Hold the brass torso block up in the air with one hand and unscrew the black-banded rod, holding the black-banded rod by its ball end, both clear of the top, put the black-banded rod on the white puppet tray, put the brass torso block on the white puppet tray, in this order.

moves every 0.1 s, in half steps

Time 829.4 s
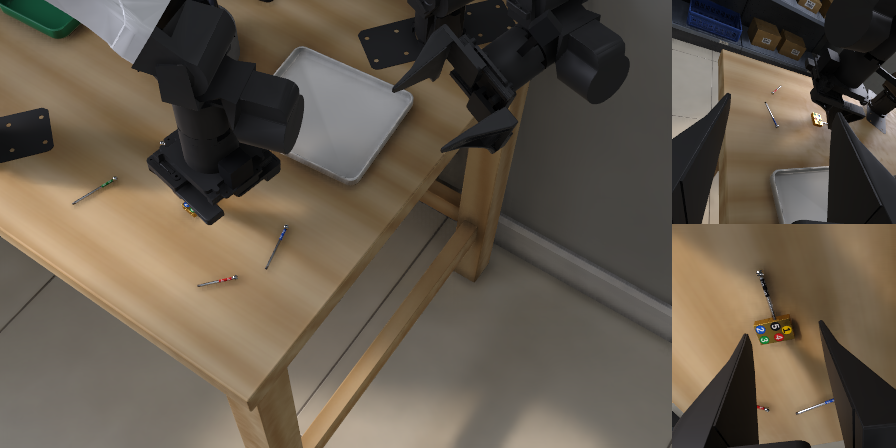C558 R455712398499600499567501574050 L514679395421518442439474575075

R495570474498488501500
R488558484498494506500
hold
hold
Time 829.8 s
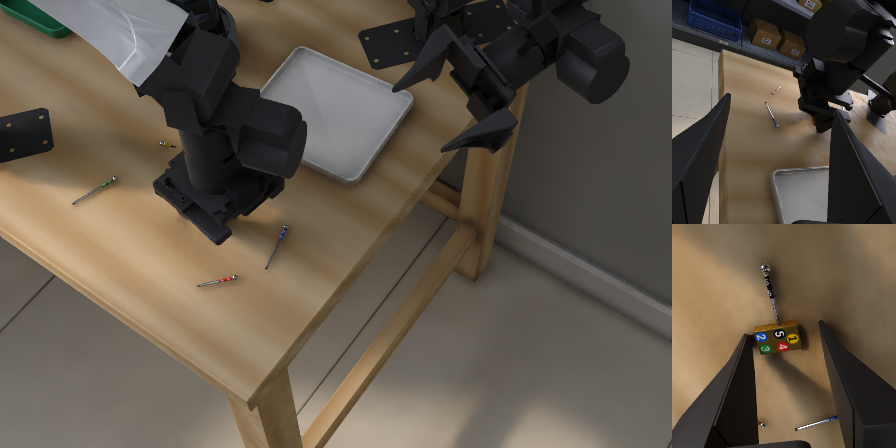C558 R455718396500600500564500577050 L514679395421518442439474575075

R490534491498498506460 L500502500499500498500
R490528491498498506460 L498504501496502493500
R484496491496498507460 L488506505486510477500
R478460491496500507490 L474508509471520458497
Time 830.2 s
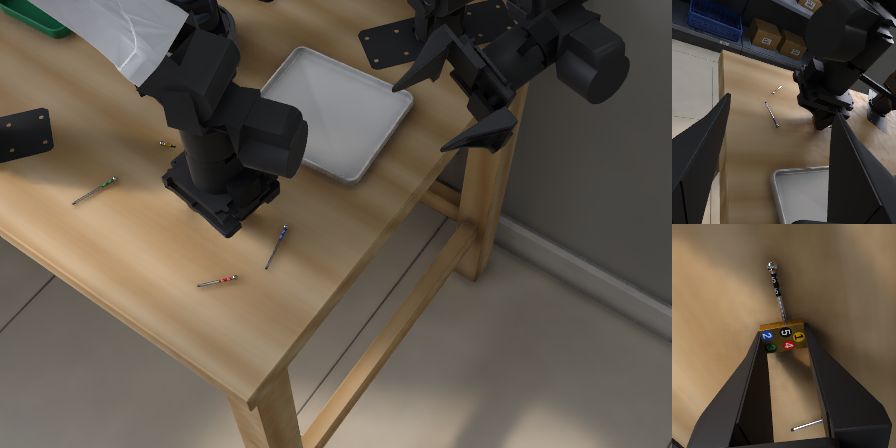C558 R456718396501600501564498577030 L514679395421519442439476576075

R477434493498500508490 L461510514454532437500
R482412497500504506490 L449512518438546419497
R506402502510520501500 L440514528425558407500
R523408507520540495500 L437518536414568400497
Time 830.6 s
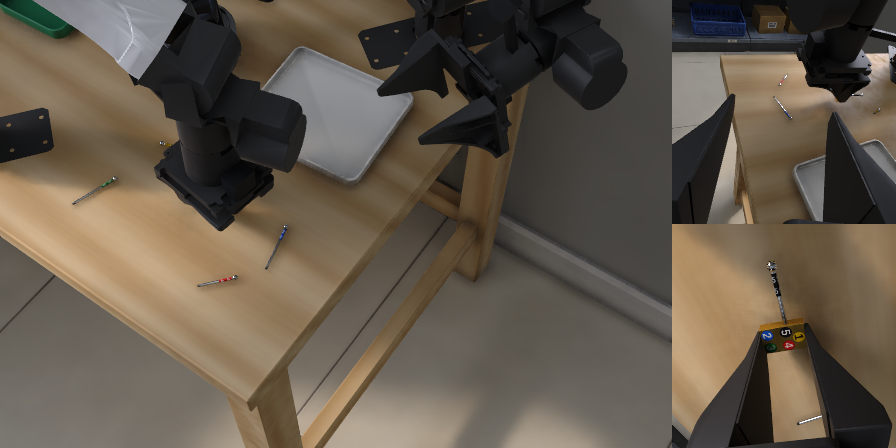C558 R454712397497600502565500576030 L507679397418528449450510586069

R528428512535566494500 L441520545407576398500
R522448517547588495500 L448522549402582399500
R518462518556600500500 L458518550398586400500
R519468514560606501500 L468514547395590403495
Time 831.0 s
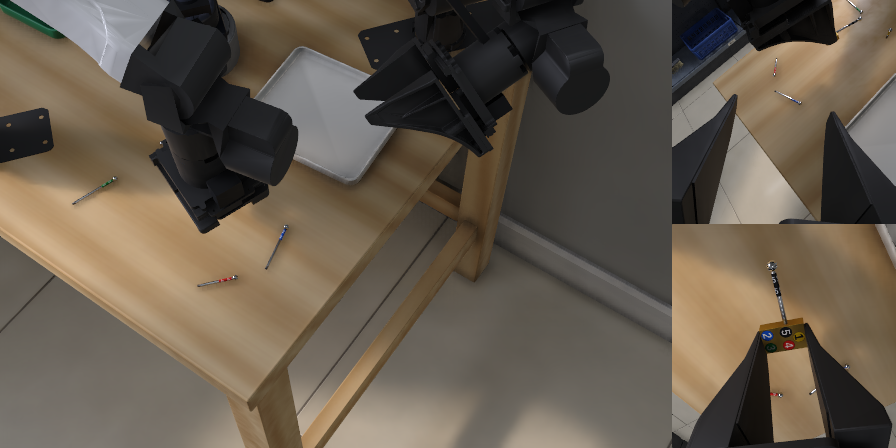C558 R457705396503599515584489553030 L499680402419544462493558581066

R532470505563606499500 L480508540394594407500
R542470498563604498500 L492506533393598410497
R545474490565602498500 L503506526394600413500
R542476483567602499500 L511506518394604415500
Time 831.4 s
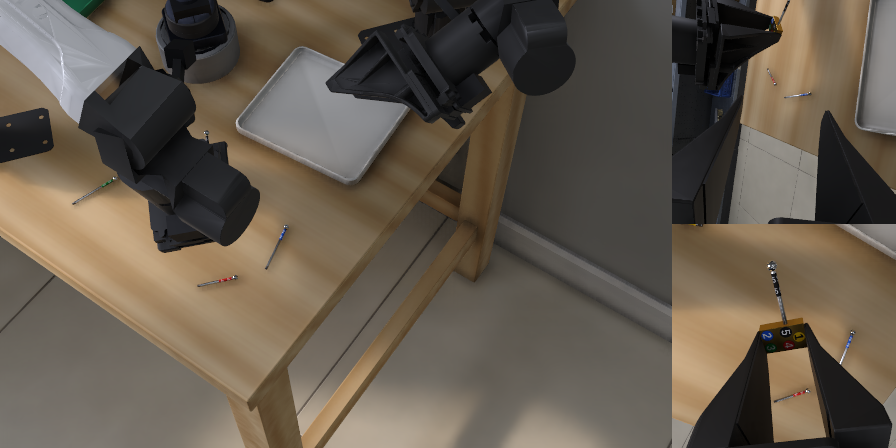C558 R460700393517593533598480507030 L494679405424558470546580538058

R537480473571600500500 L518504511393606417500
R533482464571596500500 L523500500392608419495
R527484458569588499500 L527496487392610421500
R525486457565580500500 L529492473389612422497
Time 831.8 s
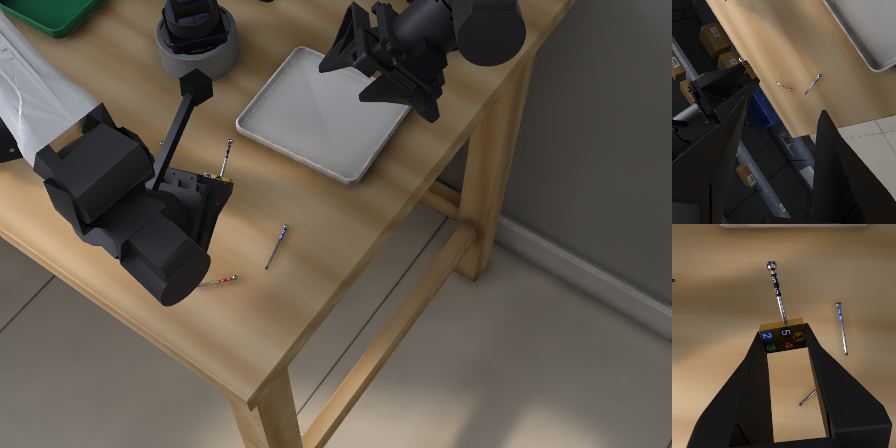C558 R463698388534582545591484461030 L494679406432569474574563475053

R518490459559568498500 L524486453385614423500
R513494464552558499500 L520480437382612424500
R506498471542544500500 L514478431384614425500
R502500480534532499500 L507478425386614425495
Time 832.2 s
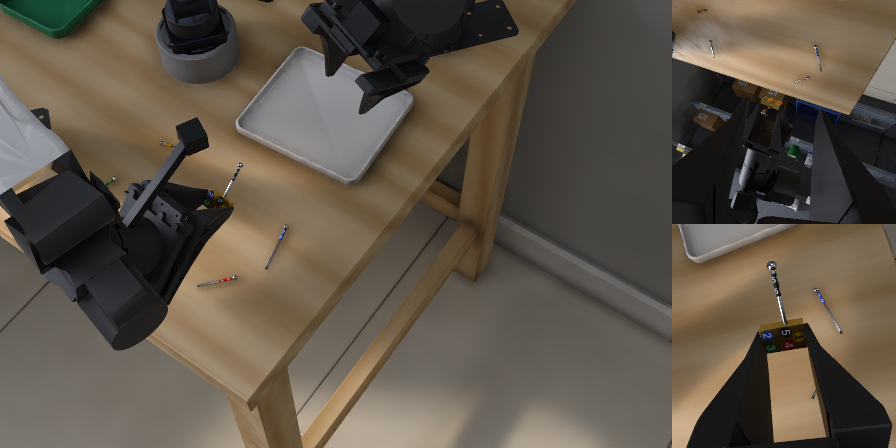C558 R464697382547572550576495435030 L494678402441576473559517421050

R501502488 L495476424386614427500
L482472424388614428497
L471468427388614428500
L462472437388612426497
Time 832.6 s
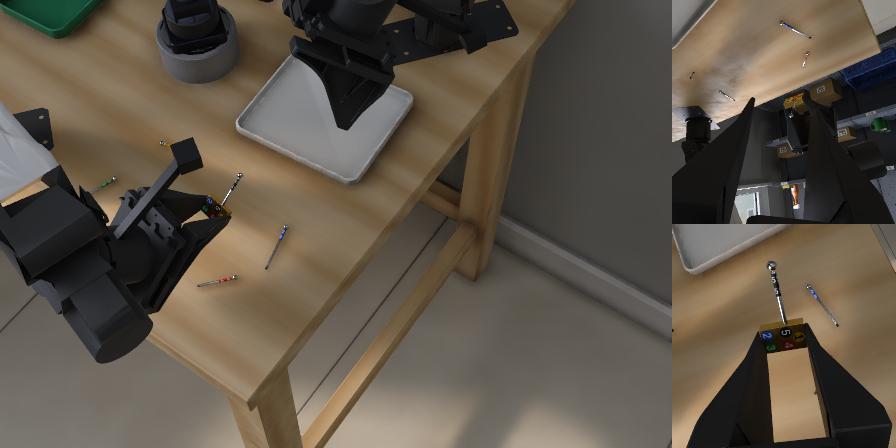C558 R463697380551570551571499430030 L491676395448578465510465407042

R501504502511506499500 L454474445389610424500
L443474452387610423497
L433474464390608428500
L426480474398600435500
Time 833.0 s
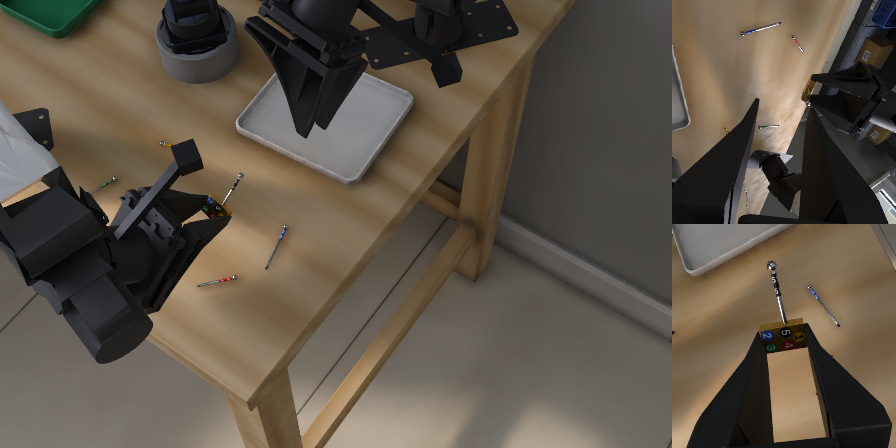C558 R463697380551569551571500429030 L484676391452576457453436439036

L435502479428570454500
L449524481460540474500
L464536479481518486500
L477542479494506492500
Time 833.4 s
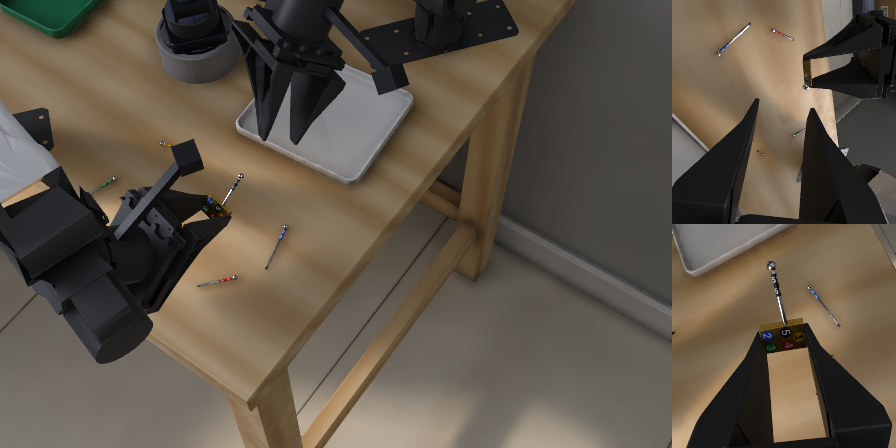C558 R463697380551569551571500429030 L476678390451573452429435473036

L486538483500502494500
L492526491
hold
hold
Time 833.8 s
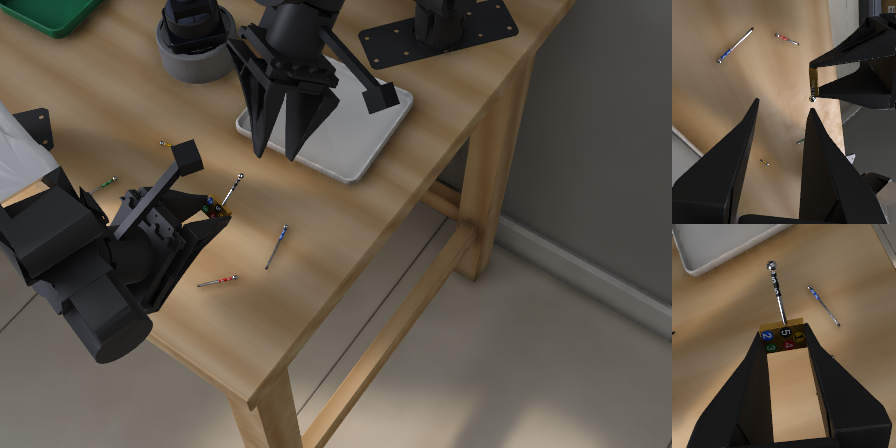C558 R463697380551569551571500429030 L475682389453574453428436472036

L471492477474502505497
L449480460455502510494
L434490456453504511500
L433504458460506509500
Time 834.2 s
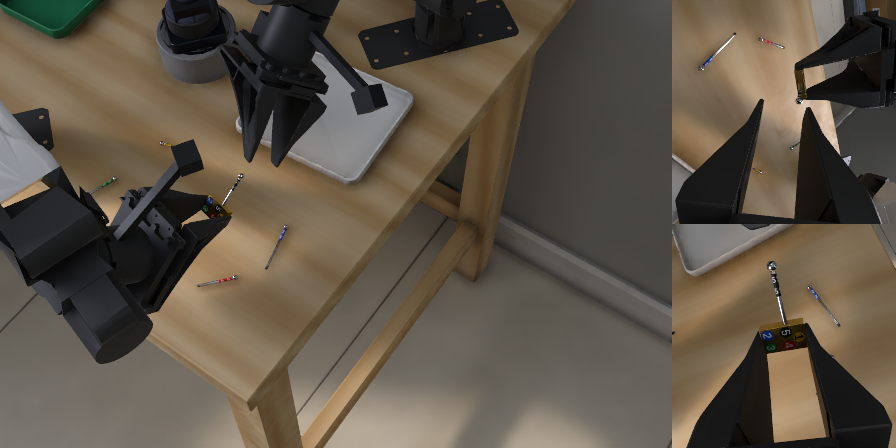C558 R463697380551569551571500429030 L471682387451569447429433480030

L447514462474504505500
L465520469487502502500
L479518479
L489512488496500499497
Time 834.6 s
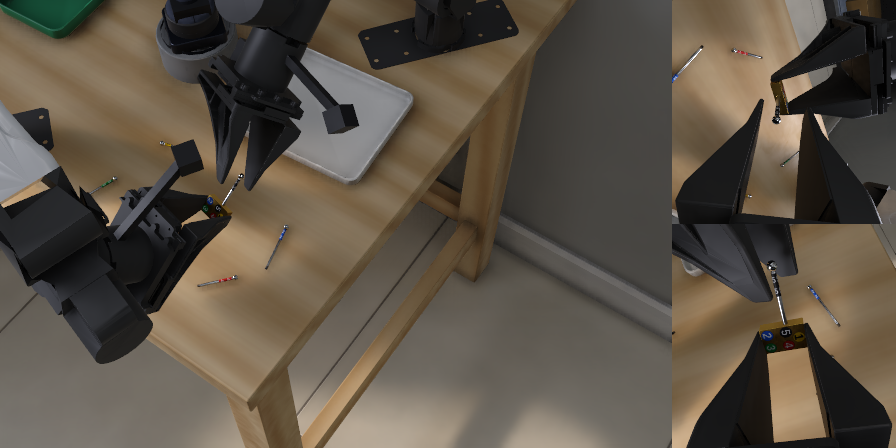C558 R463697380551569551571500429030 L464684383448563442430430486030

L493508494496500499497
hold
hold
hold
hold
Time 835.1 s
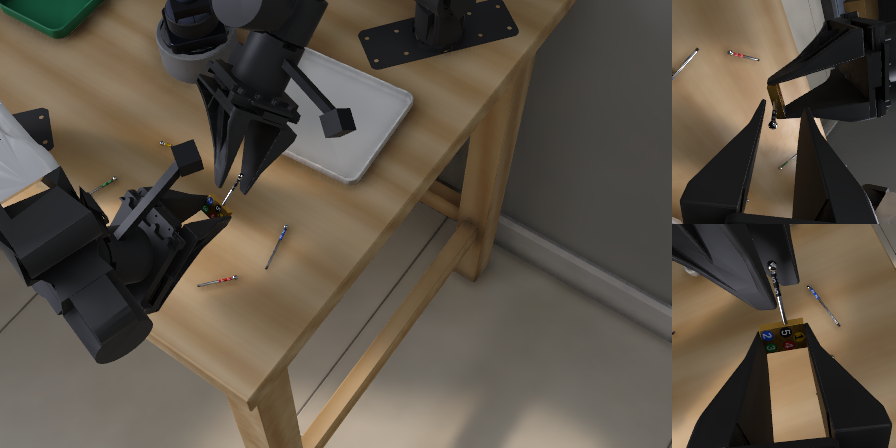C558 R463697380551569551571500429030 L464684382448562442430429486027

L510510509499502496493
L520512518499502496473
L523512521
L517506520501502498500
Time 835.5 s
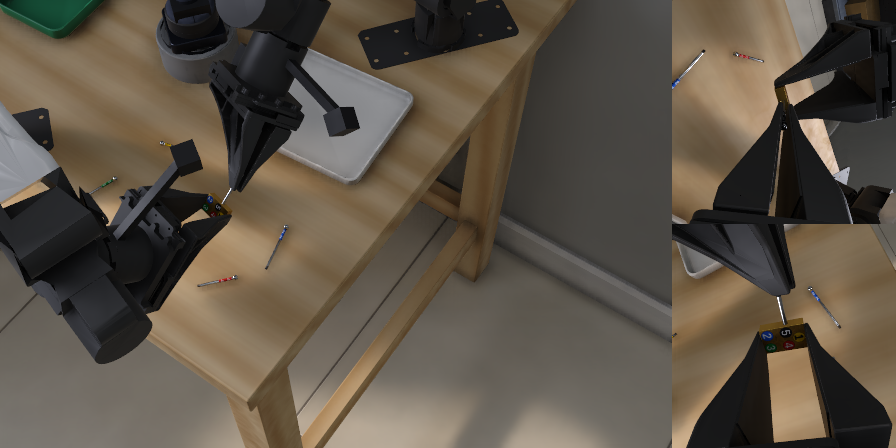C558 R464696381552568552570500429030 L465685383448562441430430487004

hold
L511512514506498500500
L511518514529472521500
L512524516554440549500
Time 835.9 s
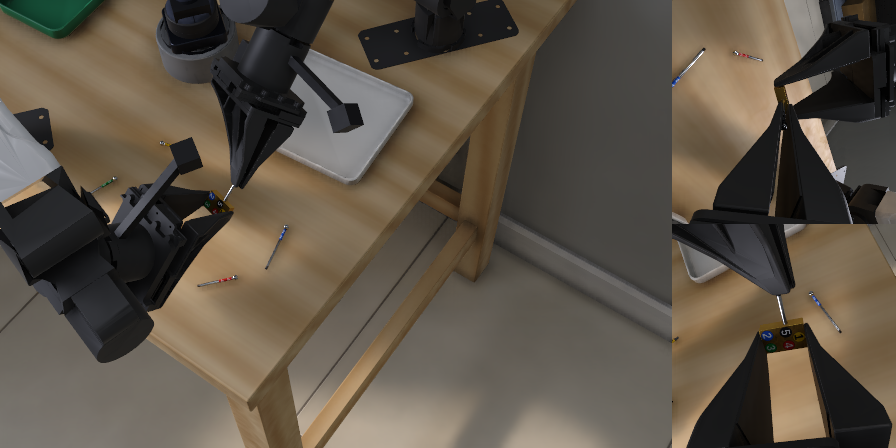C558 R464696381552567552571500429030 L465684383448562441433428484004

L511526520580412575500
L508526521602392594500
L503524526613380606500
L498520529617374613500
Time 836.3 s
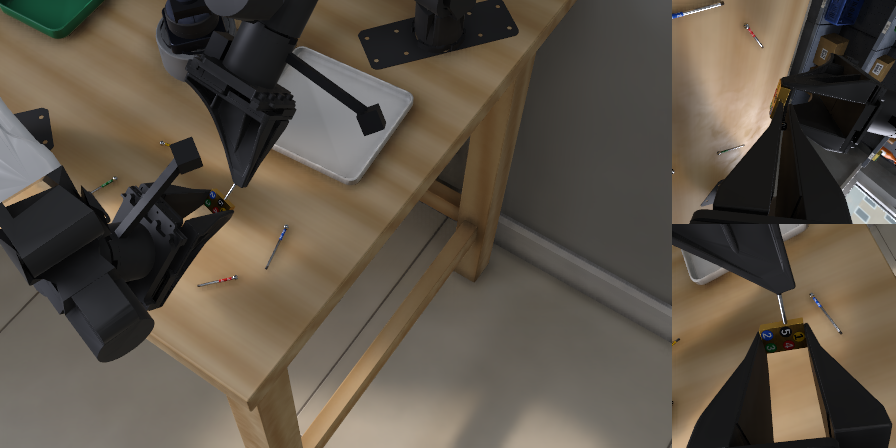C558 R464696381552567553570501429030 L466685383448562441479424438004

L492514529620372618500
L485506529621372621500
L480500525621372623500
L477494522619374622500
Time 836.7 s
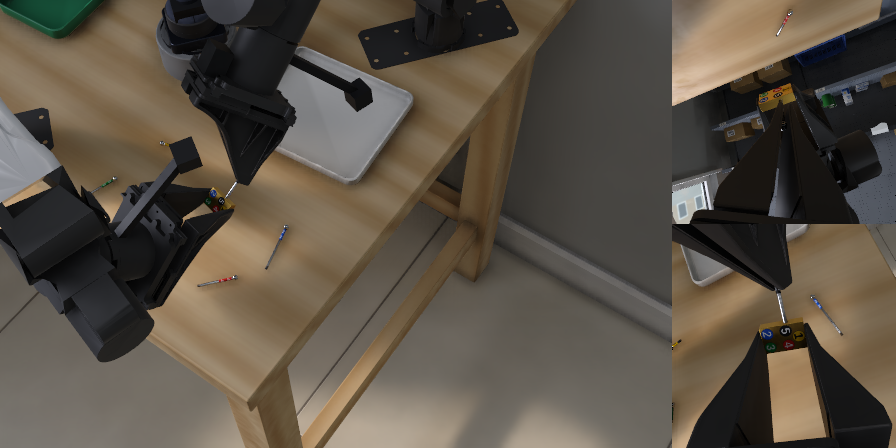C558 R464695381553566553570501429030 L466686384448563442551468420004

L474490517616374623500
L472486511613374627500
L474474505612374630500
L478462498610374632500
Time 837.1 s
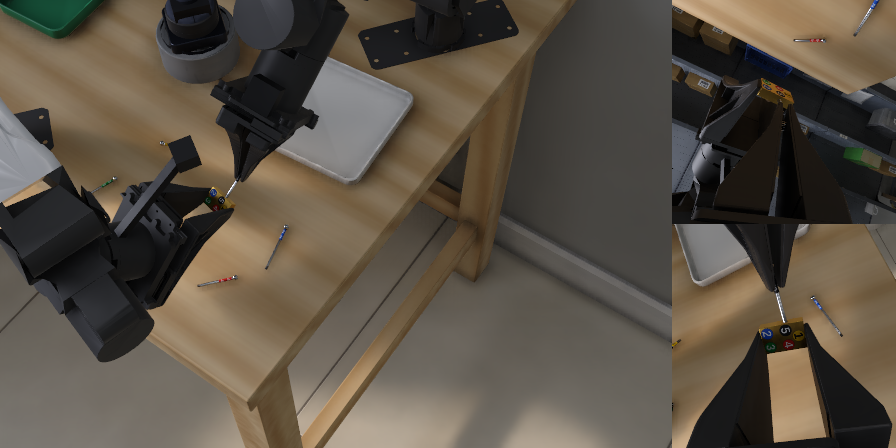C558 R464695381553566553571500430030 L466686385448563443585535461004

L481458492607374633500
L485458487605372633500
L487460486600374629500
L492462485596378622500
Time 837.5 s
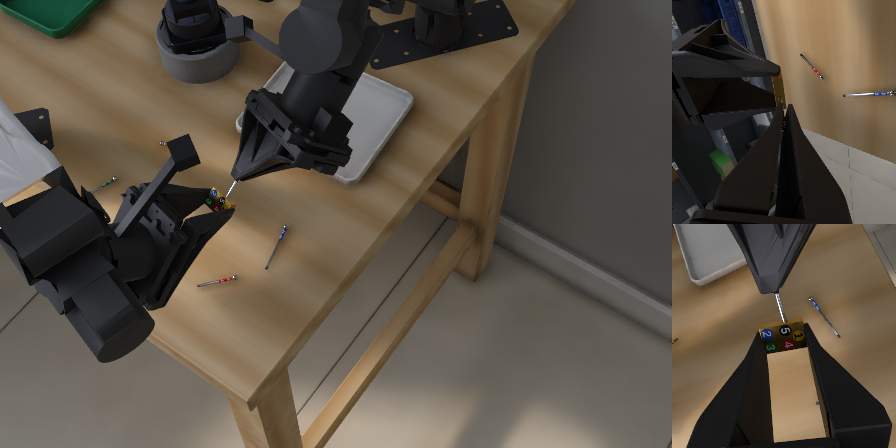C558 R464695381553566553571498430030 L466685385447563443557576531004

L493470488583390608500
L495478490569406591500
L495486494549430566500
L499490498531452544500
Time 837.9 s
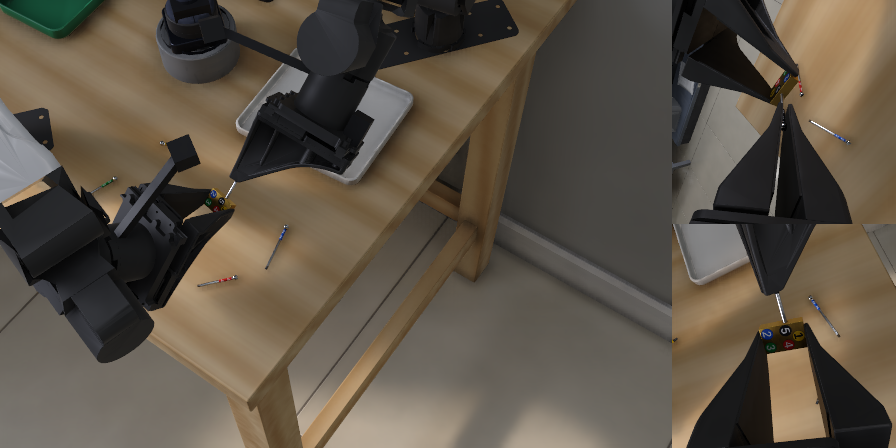C558 R464695381553566553571498430030 L465685385448563442508571570004

L498492499
hold
hold
L498494499500494506528
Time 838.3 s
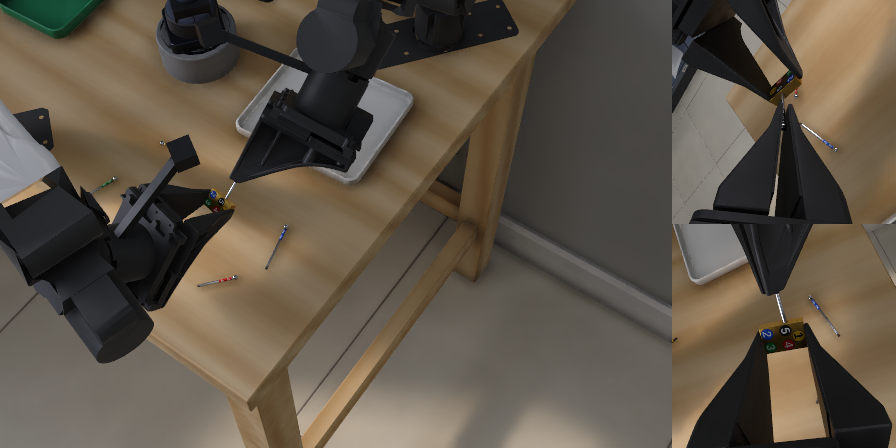C558 R464695381553566553571498430030 L465685384448562442497567574004

hold
hold
hold
L501500504485516487500
L505508512466550459500
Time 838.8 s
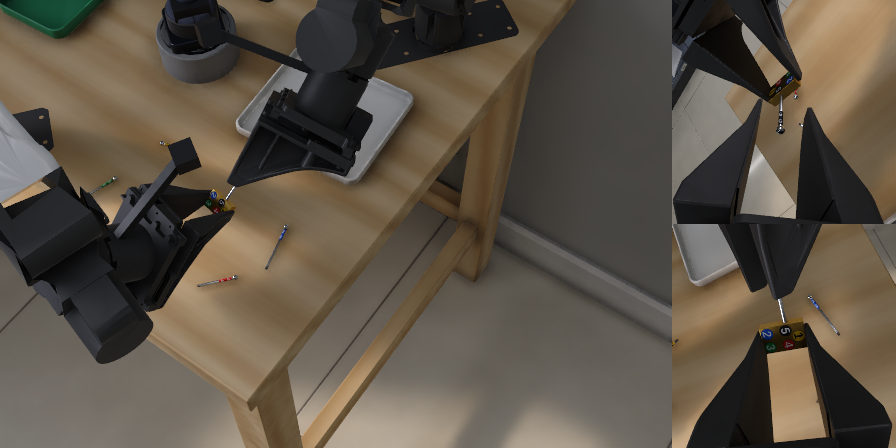C558 R464695381553566553570500429030 L465685384448562442497567574032

L511514514443584429500
L516514511423610407500
L516510503410626393500
L516510501400632386500
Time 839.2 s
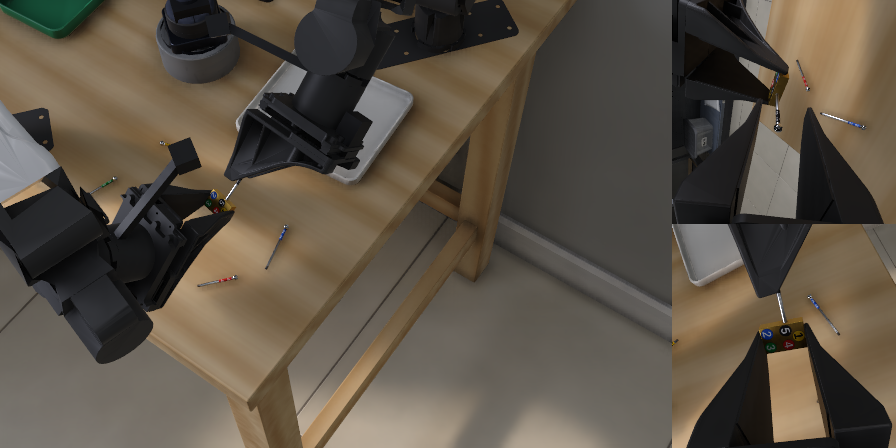C558 R464695381553566553570500429030 L466685385448563443540578548032

L516512501397636381500
L517508499396638378500
L514502496392638377500
L514492487390636378500
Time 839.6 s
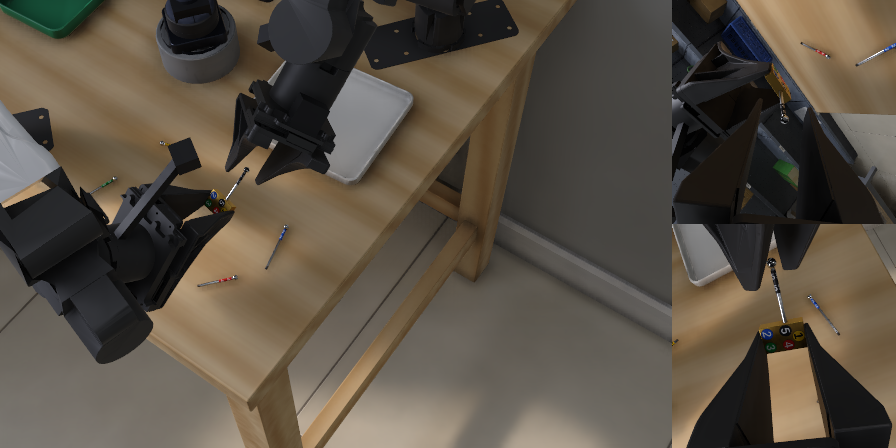C558 R464695381553566553570500429030 L466685385446563444582553479032

L517490486387634380500
L518492487387634382500
L515488486384632383500
L506474481379632388500
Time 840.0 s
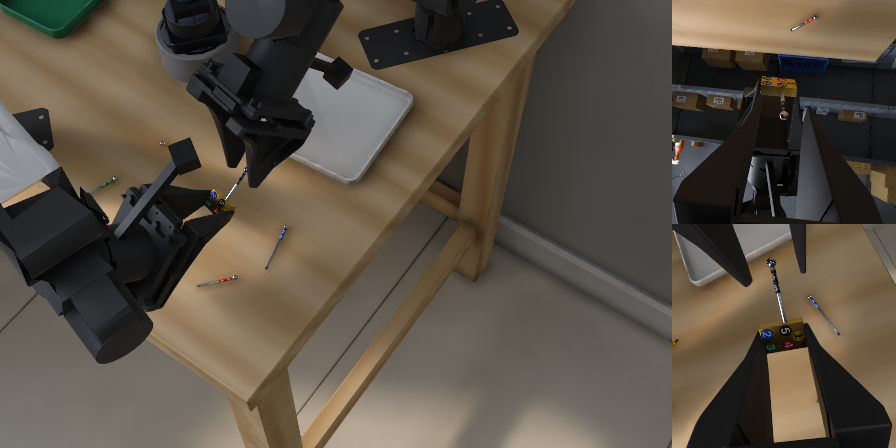C558 R464695381553566553570500429030 L466684384444563446563490423032

L499466483374632390500
L495468490373634392500
L487470496374634397500
L480474505374634403500
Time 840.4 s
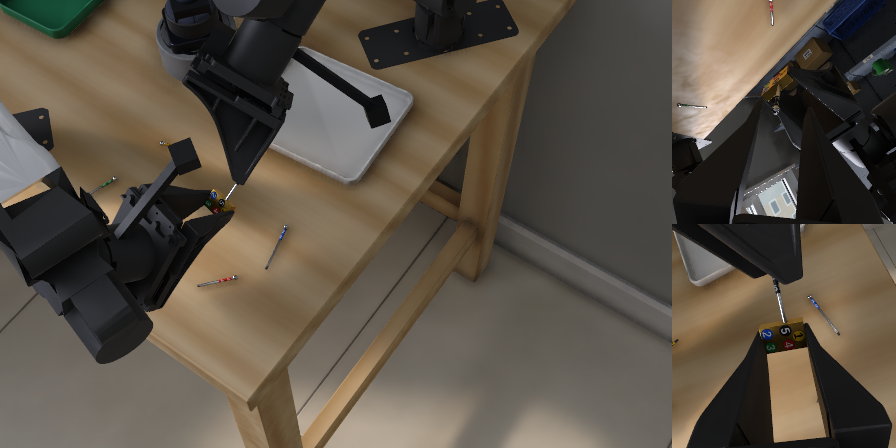C558 R464695381553566553570500429030 L466682384442563448497434425032

L483480508390620414500
L496492505410596430500
L501496502433570449500
L501494498
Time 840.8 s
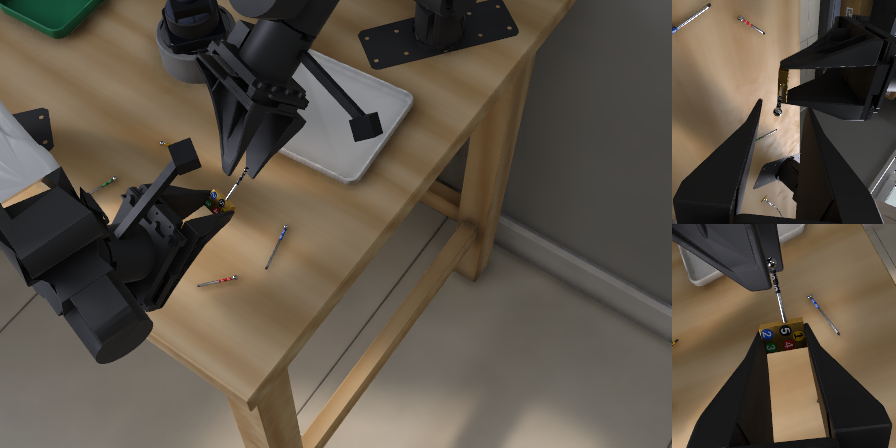C558 R464696381553566553570500429030 L466683385441563450445423469032

hold
hold
hold
L496488499491508502468
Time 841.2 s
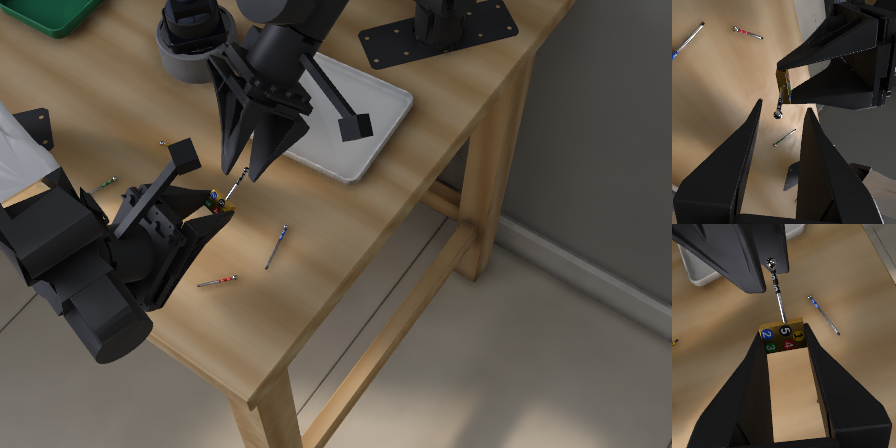C558 R464696381553566553570500429030 L466683385441563450436425482032

hold
L500492500
hold
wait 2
L499496504513486514500
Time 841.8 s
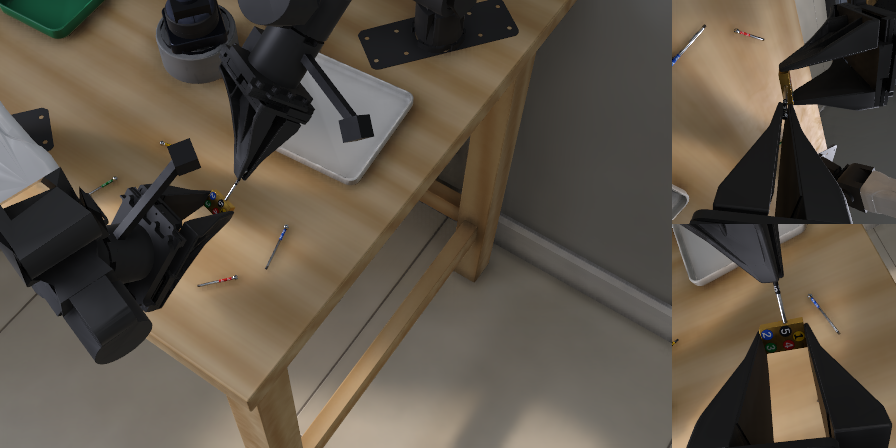C558 R464696381553566553570500429030 L466683385441563450435426483004

L505510510543456531500
L508518515574424553500
L510520517602398573500
L507518519621382585500
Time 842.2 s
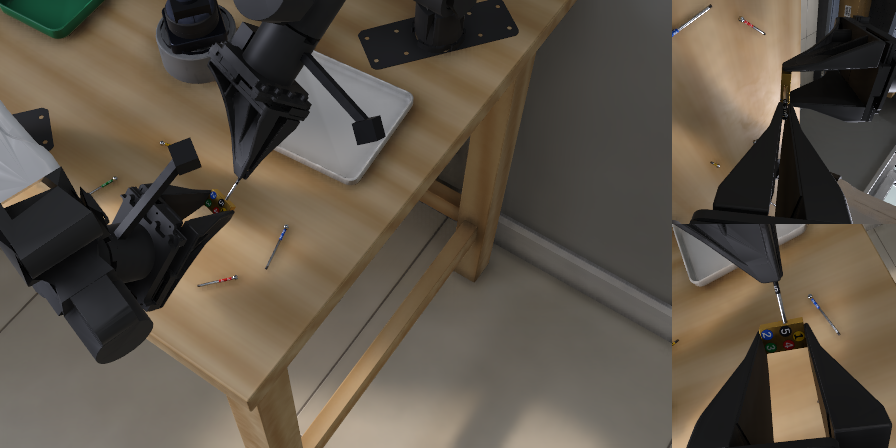C558 R464695381553566553570500429030 L466684385440563451454422458004

L505516520630374592500
L500512523634370597500
L495508524636370600500
L493504523636370600500
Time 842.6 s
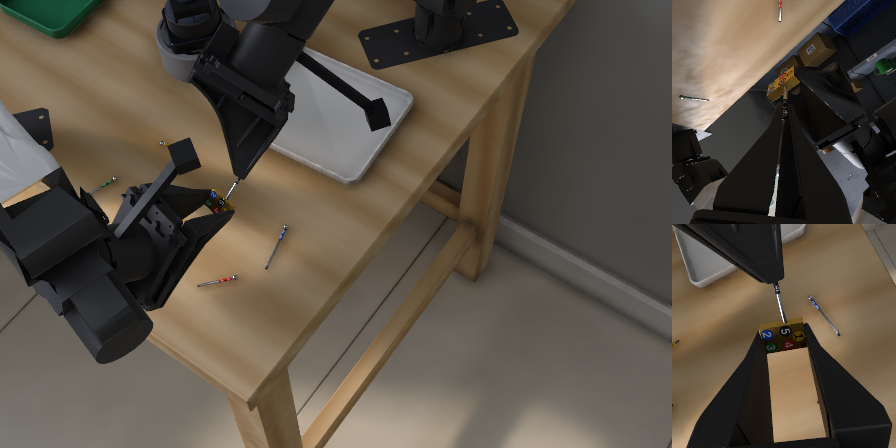C558 R464695381554566553570500429030 L466683384439562450518450415004

L490502520636372600500
L487502517635374602500
L486502513632376603500
L485500508632376605500
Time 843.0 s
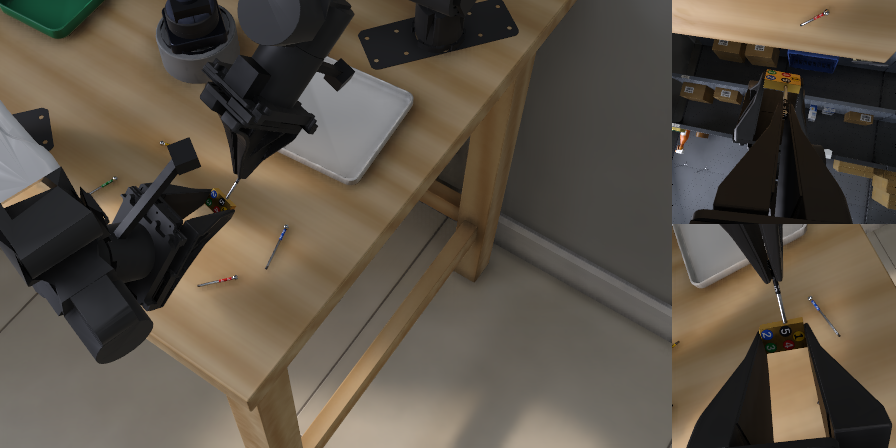C558 R464695381554566553570500429030 L466683384440561449571513431004

L486498506631378607500
L486490504629378608500
L486482504626378612500
L489480503621380612500
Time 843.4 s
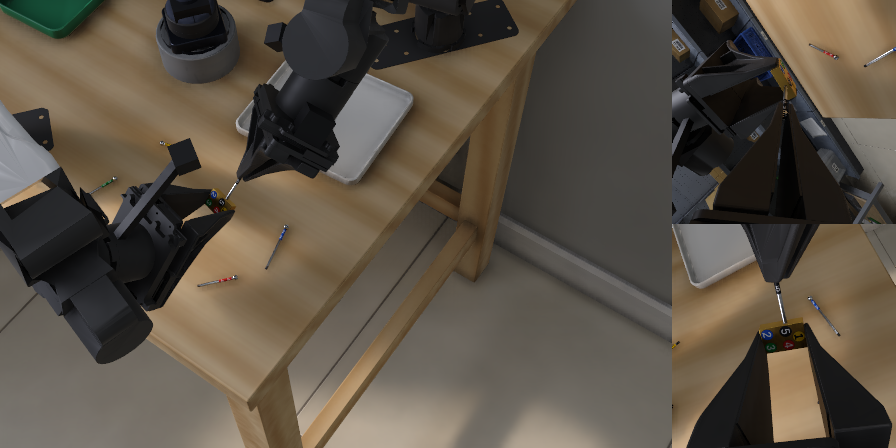C558 R464695381554566553570500428030 L467684383441562448574567496004

L491480504618382609500
L492484506606390600500
L491488508591404587500
L491494510572424567500
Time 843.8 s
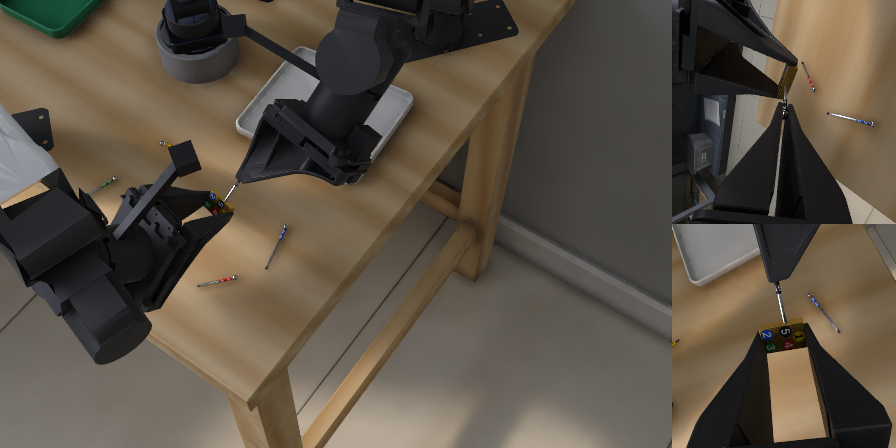C558 R464696381553566553570501428030 L467684383442562448528576559004

L492500512551448548500
L494502515533468530528
hold
hold
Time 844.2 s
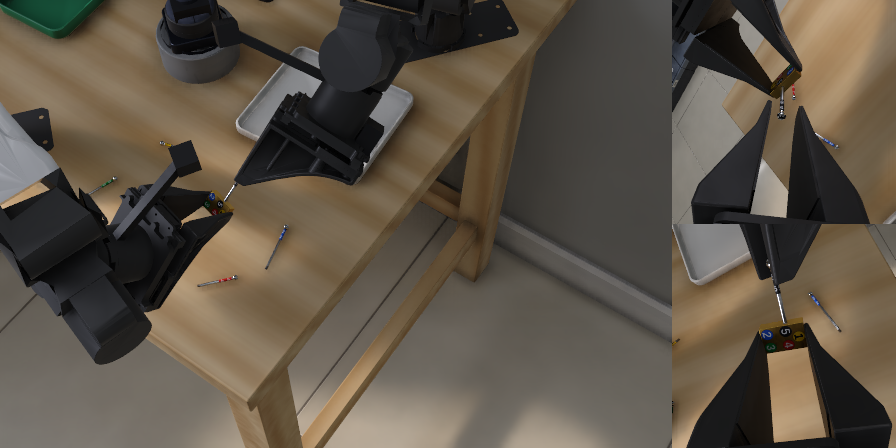C558 R464696381553567553570501428030 L467685384442563448501564577030

hold
L499500510488516492500
L506512516464552465500
L509520519437586438500
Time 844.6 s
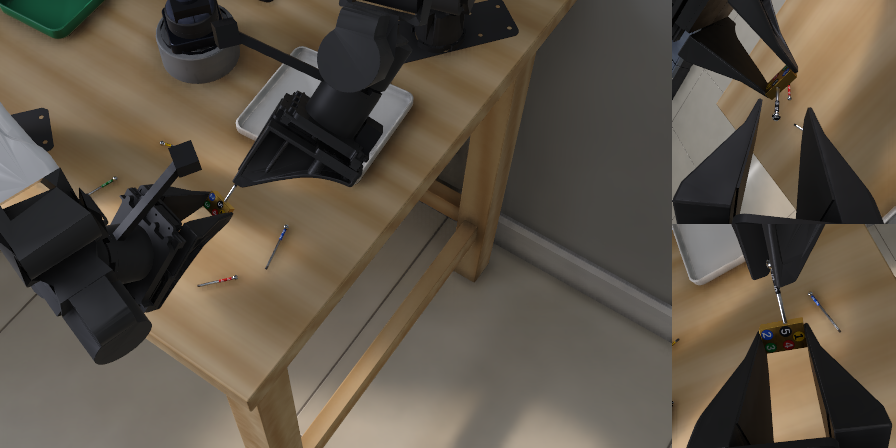C558 R464696381553567552570501428030 L467685385442563449503565576032

L510522515414610417500
L512516503397626403500
L516512496388632397500
L519510493386634392500
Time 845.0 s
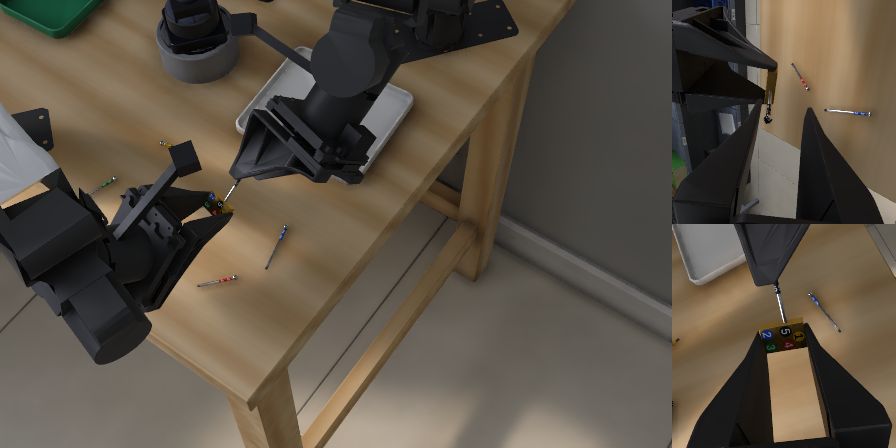C558 R464696381553567553570501428030 L467686385441564450555576534032

L518506487382634391500
L517498484379634388500
L516484482376630389500
L514478479374628390500
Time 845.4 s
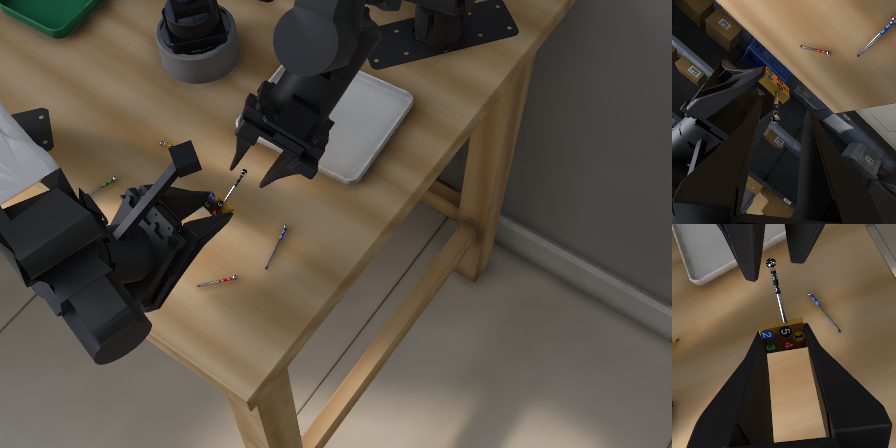C558 R464696381553567553570501428030 L468685384441564450581543459032

L509476478371628392500
L505470476369628393500
L500462477366628394500
L499462483366628396500
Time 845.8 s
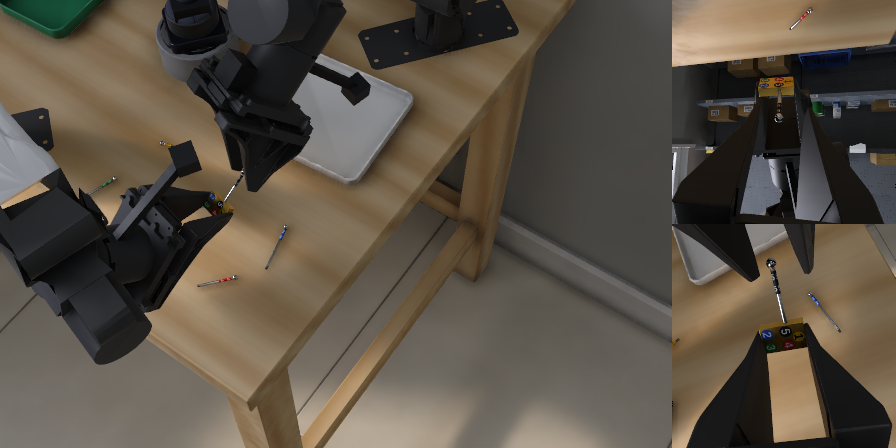C558 R464696381553567553570501428030 L466683383441563449548477415032

L498470487366628394500
L496476493367626393500
L492476498368626395500
L493482502381614407500
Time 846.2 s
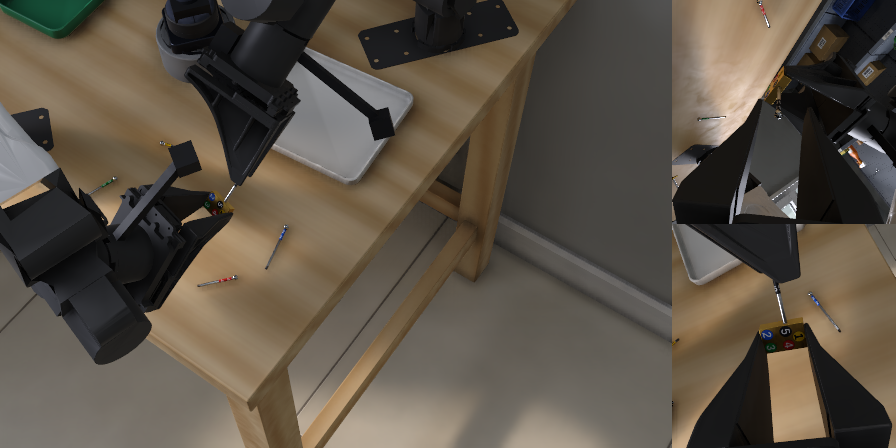C558 R464696381553567553570501428030 L466683384440562450480427434032

L498490506404596428500
L501494504430570448500
L498494501
hold
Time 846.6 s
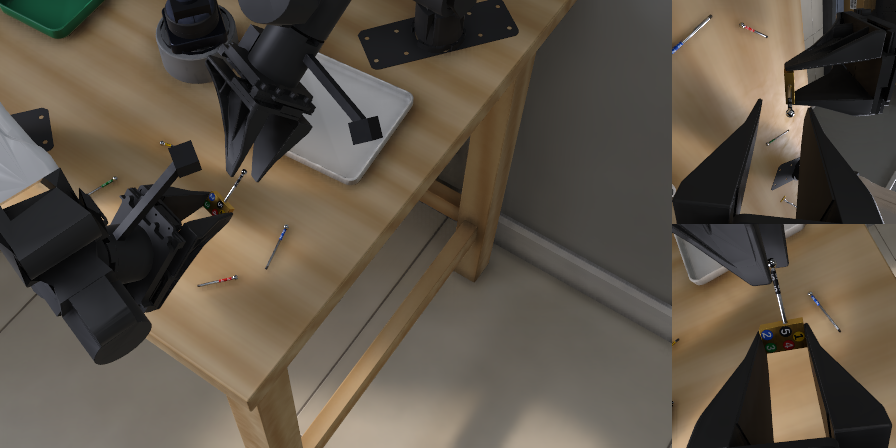C558 R464696381553567553570501428030 L467684385440563450440424476032

L495486496481518494500
hold
hold
hold
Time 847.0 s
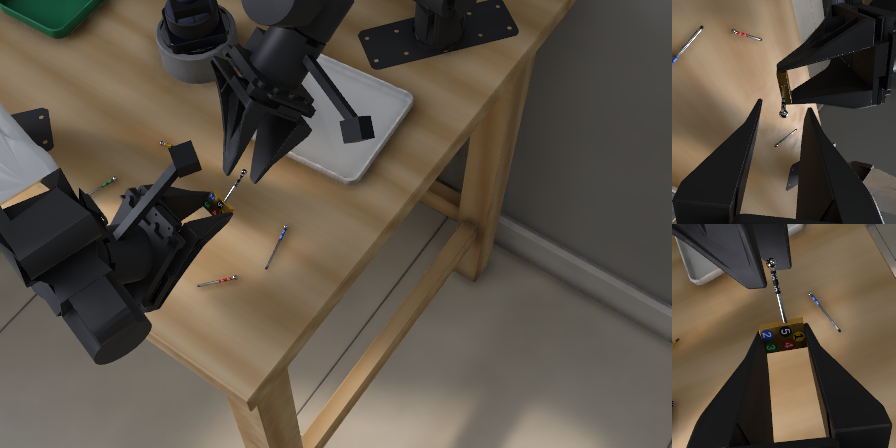C558 R464696381553567553570501428030 L466683385440562450436425484032

L499494502495504503468
hold
hold
hold
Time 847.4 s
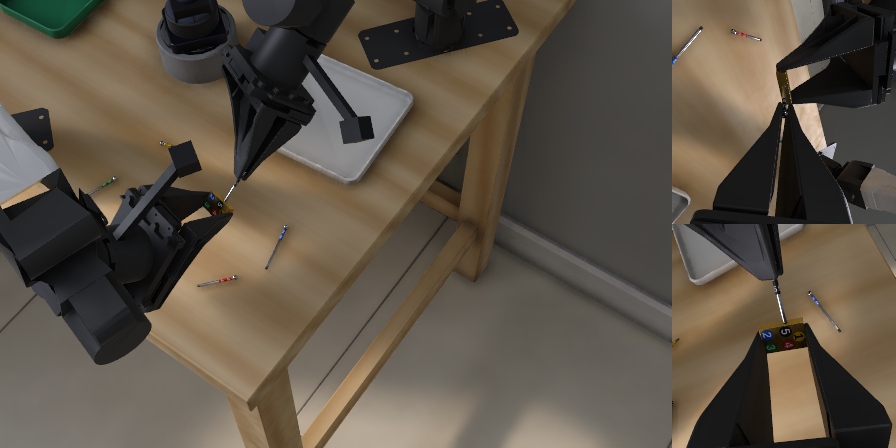C558 R464696381553567552570501428030 L466683385440562450436425485004

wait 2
L501502504513486512500
L505514510543454531500
L506520514576424553500
L508520515604400572500
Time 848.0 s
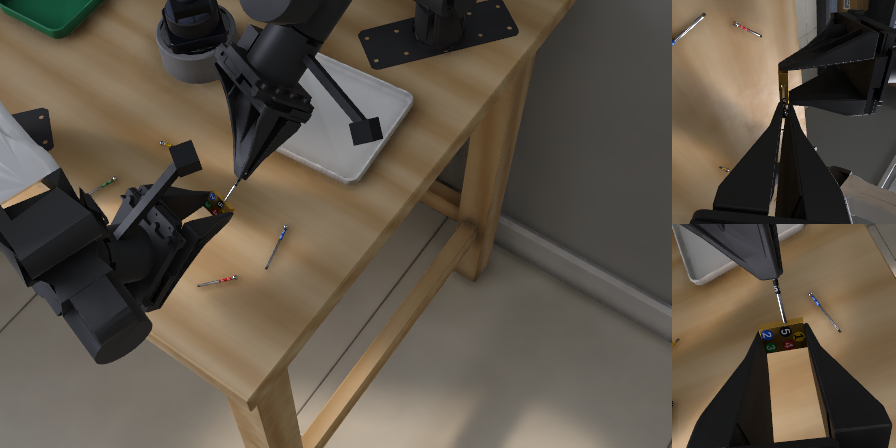C558 R464696381553567553570501428030 L466683385439561450449421467004

L506518514623384586500
L503514518631376592500
L499510518634374597500
L496506520636374600500
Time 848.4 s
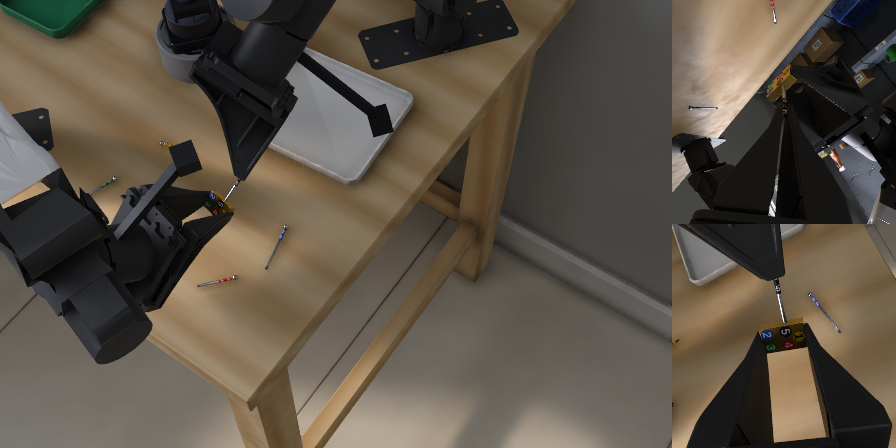C558 R464696381553566553570501428030 L466683384439562450508442419004

L492504519635374602500
L487500517635374602500
L485498514634376604500
L483498510634376606500
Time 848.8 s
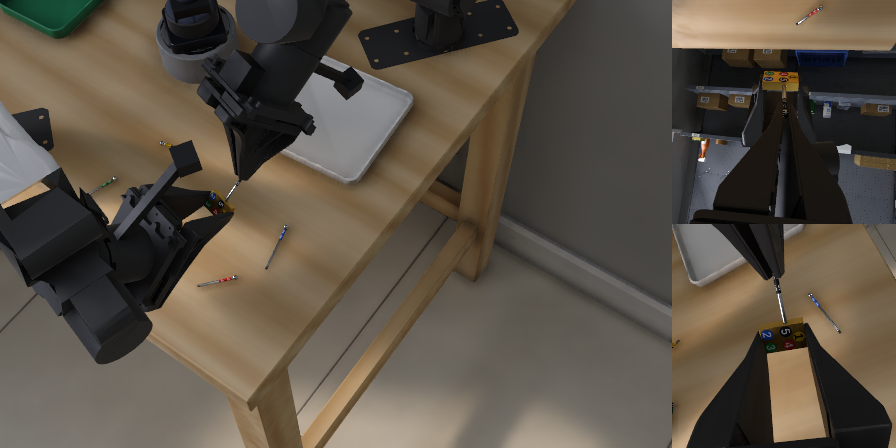C558 R464696381553566553570501428030 L467684383439561449566503425004

L482498505633376607500
L483496501633376609500
L484490499630378611500
L486480498625378613500
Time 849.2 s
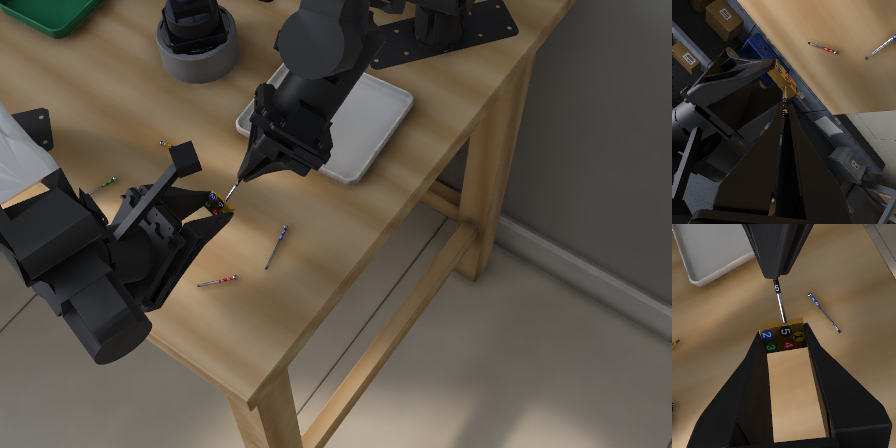C558 R464696381553566553569501428030 L467684383440562449577563486004

L488476497621380614500
L491476495618382611500
L494478498606390602500
L493484502591402587500
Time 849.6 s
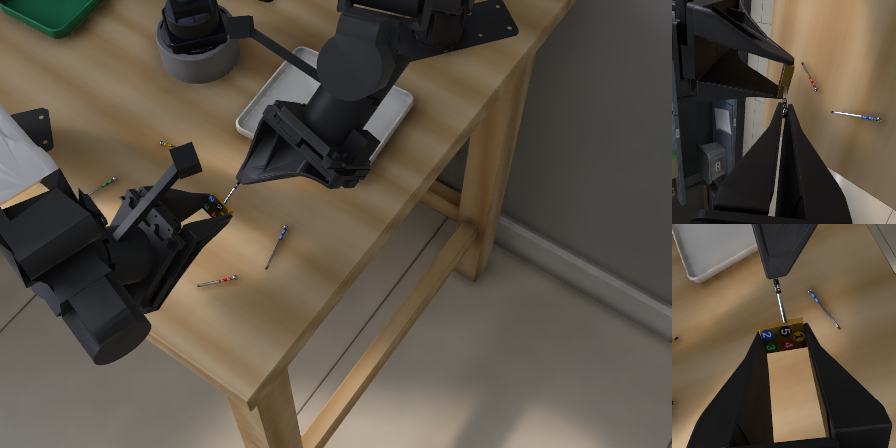C558 R464696380552567552569502428030 L467685383441562449534577553004

L492490506572424567500
L495496509551446548500
L495498509531468530528
hold
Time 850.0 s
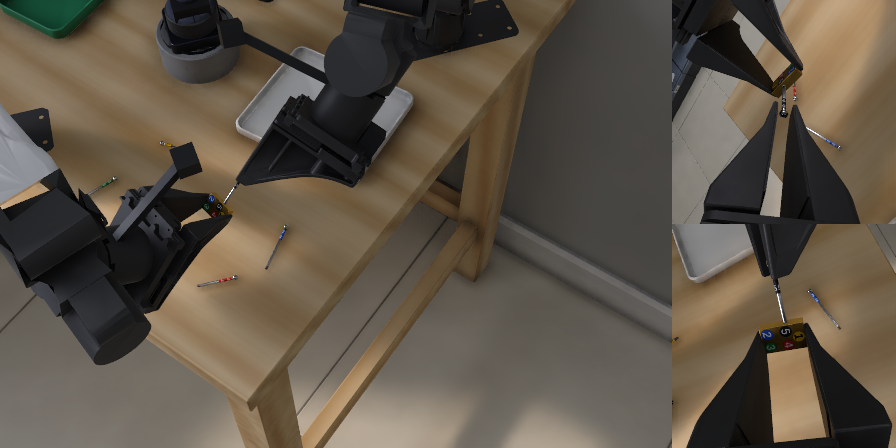C558 R464696380552567552569502428030 L467685384440562449502565576021

L496498507
L497494503502494507500
L500500506486514492500
L507512512462548466500
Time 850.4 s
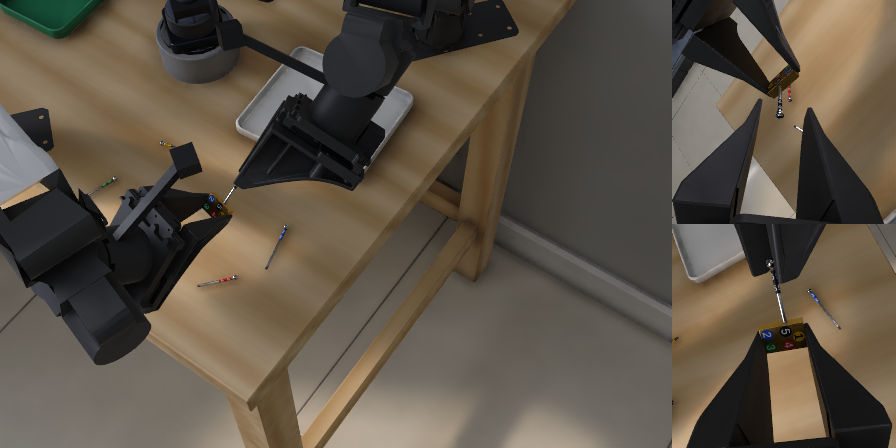C558 R464696380552567552569502428030 L467685384440562449500563577032

L511518514435582437500
L514520510410606416500
L512512501396620401500
L516506494386628396500
